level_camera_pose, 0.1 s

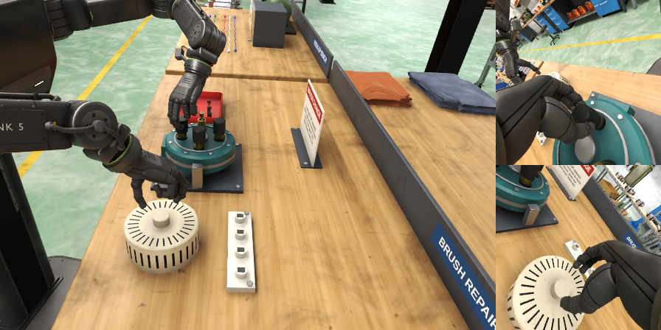R -131 436 515, 0 100 0, 91 0 41, 46, tips 12 10 104, 20 68 105, 6 69 105, -9 33 56, -18 32 50. L -130 423 795, 2 100 0, 44 -1 90, 22, tips 17 -21 104, 20 -57 106, 5 -55 106, -8 -36 47, -18 -35 43. Base. Camera 1435, 4 56 83, 100 -7 0
R467609379500600500591500541046t500500500i500500500m500500500r500500500l500500500 L468606449502600500544499590022t500500500i500500500m500500500r500500500l500500500 B500500500

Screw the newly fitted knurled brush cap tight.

L468606449500600500565500576007t495473490i498518494m500516492
